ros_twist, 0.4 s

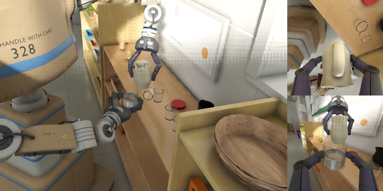R 350 157 139, -12 99 -5, 99 12 0, 51, tips 0 -35 146, 0 33 146. L 348 257 188, 10 -47 -88, 99 16 2, 67, tips 0 44 146, 0 -39 147. Camera 734 -549 655, -36 77 -53, 89 45 4

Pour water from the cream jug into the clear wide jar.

right_twist: {linear: {x: 0.001, y: 0.000, z: 0.000}, angular: {x: 0.00, y: 0.00, z: 0.00}}
right_gripper: {position: 0.035}
right_thumb: {thumb_x: 0.000, thumb_y: 0.000, thumb_z: 0.000}
right_index: {index_x: 0.000, index_y: 0.000, index_z: 0.000}
left_twist: {linear: {x: 0.153, y: -0.078, z: 0.007}, angular: {x: -0.14, y: 0.00, z: -0.07}}
left_gripper: {position: 0.052}
left_thumb: {thumb_x: 0.000, thumb_y: 0.000, thumb_z: 0.000}
left_index: {index_x: 0.000, index_y: 0.000, index_z: 0.000}
